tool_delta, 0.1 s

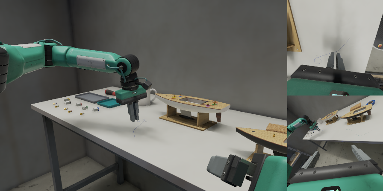R 133 178 233, -1 43 90, 89 42 -19, 110. L -49 302 840, 7 100 6, -82 9 -57, 8. Camera 1153, -1 25 97, 100 4 0

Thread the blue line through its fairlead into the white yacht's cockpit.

R500500500500500500500 L512512509493502542501
